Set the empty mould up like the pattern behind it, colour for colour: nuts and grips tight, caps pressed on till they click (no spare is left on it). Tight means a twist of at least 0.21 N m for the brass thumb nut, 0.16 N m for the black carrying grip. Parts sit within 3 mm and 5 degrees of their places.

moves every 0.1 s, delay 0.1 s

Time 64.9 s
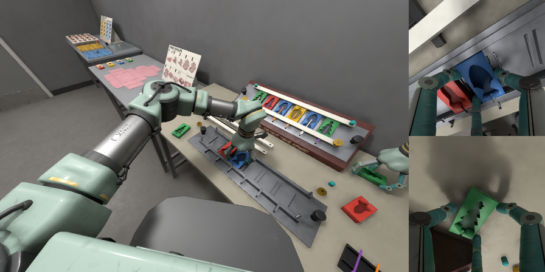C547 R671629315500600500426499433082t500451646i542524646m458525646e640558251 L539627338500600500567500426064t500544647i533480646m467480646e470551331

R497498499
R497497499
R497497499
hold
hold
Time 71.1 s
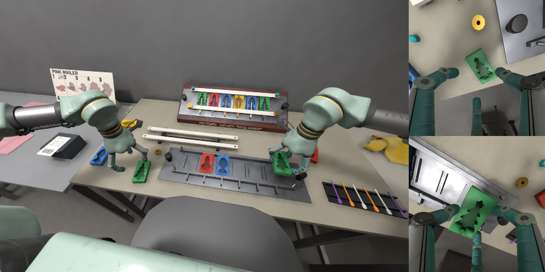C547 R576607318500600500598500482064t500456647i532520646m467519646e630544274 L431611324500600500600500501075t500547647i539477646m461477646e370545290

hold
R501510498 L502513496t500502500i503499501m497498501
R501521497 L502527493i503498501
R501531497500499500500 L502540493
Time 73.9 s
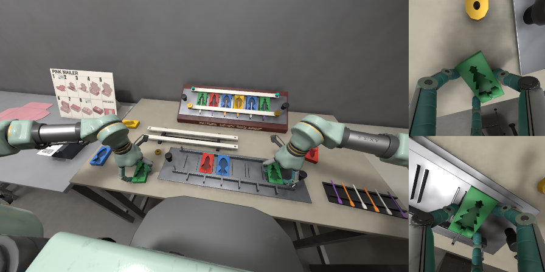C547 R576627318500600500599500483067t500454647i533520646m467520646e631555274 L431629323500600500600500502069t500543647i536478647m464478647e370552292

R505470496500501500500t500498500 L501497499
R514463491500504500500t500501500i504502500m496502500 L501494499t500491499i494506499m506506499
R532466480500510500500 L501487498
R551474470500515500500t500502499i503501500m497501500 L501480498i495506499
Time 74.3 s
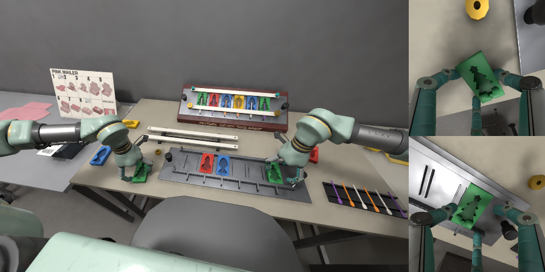C547 R578619317500600500598500482073t500452647i536522646m464522646e632551272 L431629323500600500600500502066t500543646i534479646m466479646e370552292

R565485461500519500500 L502470499
R572493457500521500500t500501500 L507463500500501500500
R573497456500522500500 L524460504500503500500i494505499m506505499
R573499457500522500500 L543462509500505500500e529478539
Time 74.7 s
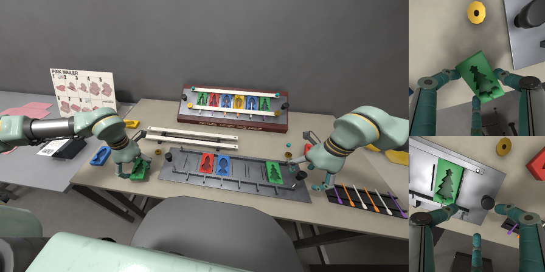C547 R596613306500600500593501464075t500454646i539523646m461523646e641548252 L432621323500600500600500502066t500543647i534479646m466479646e370550291

R573500457500522499500 L560473513500506500500
R571503458499522499500i501500501 L570485516500507500500
R562510463499519499500 L575494516500508500500
R548517470499515500500 L577498516500508500500
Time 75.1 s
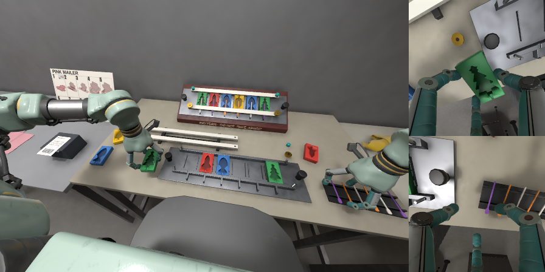C547 R619613293500600500582501442075t500454647i539523646m461523646e646551227 L448611327500600500600500496064t500543647i533479646m467479646e381543306

R530516481500509500500 L577501515500508500500
L573505515500508499500
L559517512500506499500
L541526508501504499500
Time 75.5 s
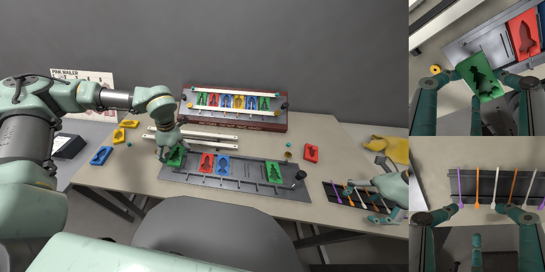C547 R632618285499600500573501432076t500454647i540523647m461523646e645552216 L473612332499600499599501487064t500543647i532479646m468479646e404543323

R498498499500500499500 L521525503i496506499m504506499
hold
hold
hold
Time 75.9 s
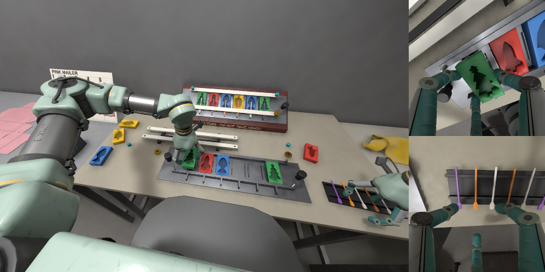C547 R632618285500600500573500431076t500454647i540523647m461523646e645552215 L483619334499600500599500483064t500543647i532479646m468479646e414547328

hold
hold
Li497507499m503507499
hold
R497498500
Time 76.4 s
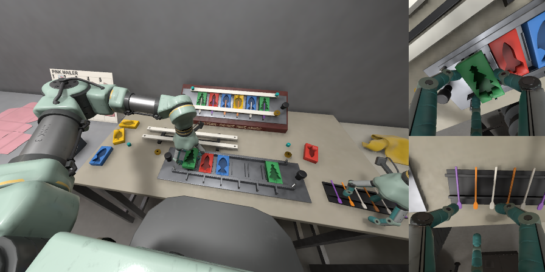C547 R632618285500600500573500431076t500454647i540523647m461523646e645552216 L483619334500600500599500483064t500543647i533479646m468479646e414548328

hold
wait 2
L499499500
hold
hold
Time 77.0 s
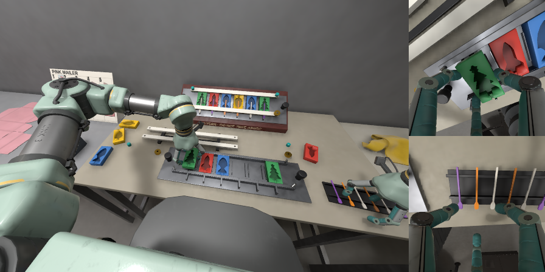C547 R631618285500600500573500431076t500454647i540523647m461523646e645552216 L483619334500600500599500483064t500543647i533480646m467480646e414548328

R499499499t500508500i493496500m507496501 L498499499t500492499i498506499m502506499
R499500499500501500500t500512500i490494500m510494501 L497501499i499506499m501505499
R499501499t500512500i489494500m510494500 L497508499t500493498i499505499
R498502499t500512500i489494500m511493500 L498516499t500493499i497503499m503503499
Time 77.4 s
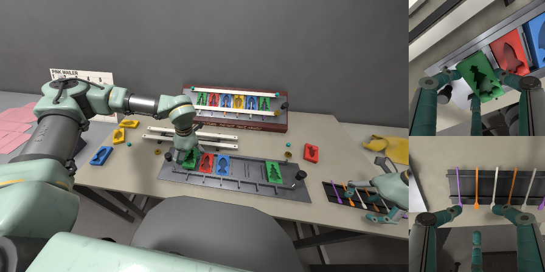C547 R631618285500600500573500431059t500463647i533519647m468519647e645552216 L483620334500600500599500483064t500543647i533480646m467480646e414548328

R498502499500501500500t500512500i489493500m511493500 L499519499
R498502500t500513500i489493500m511494500 L499518499m502503499
R499501500t500502499i497498499m503498499 L499512499
R499501500t500505498i493496497m507496497
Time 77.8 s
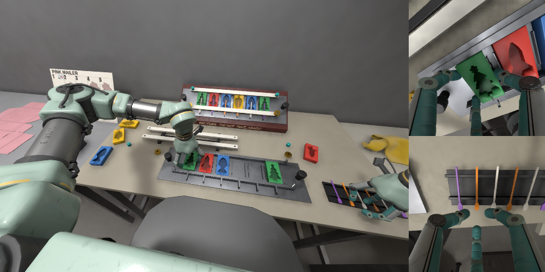C547 R631620285500600500572500430030t500478647i521512647m480512647e645553216 L483626334500600500599500483064t500543647i533479646m467479646e414551328

R499501499t500502499i498499499m502499499 Li498503500
R499501499t500506499i494497498m506497498
R499502499
R499502499i496498499
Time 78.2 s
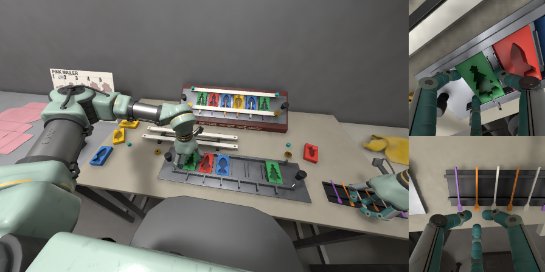C547 R631620285500600500572500430020t500482645i516509645m484509645e645553217 L483627334500600500599500483065t500543647i533479646m467479646e414552329

R499503499500501500500t500499502i501501502m499501502
R499503499t500499501i501500501m499500501
R499507499t500499501i502501502m498501502
R498510499
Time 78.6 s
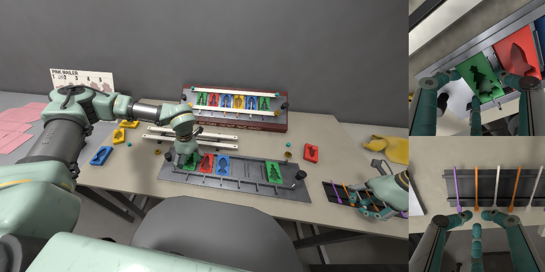C547 R631622285500600500571500430019t500482646i515509646m485509646e645553217 L483627334500600500599500483065t500543647i533479646m467479646e414553328

R498514499
R499514499
R499510499
hold
